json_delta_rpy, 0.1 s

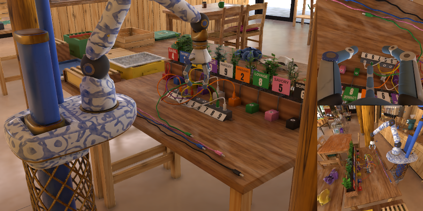R 447 -173 1022, 0 -2 -100, 25 97 -2, 65, tips 0 -41 146, 35 20 147, -35 20 147. Base. Camera -486 -1240 1505, 52 77 -38, 82 -57 -4

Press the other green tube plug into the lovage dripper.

{"base": {"forward": -15.0, "left": -4.9, "turn_left": -0.1}}
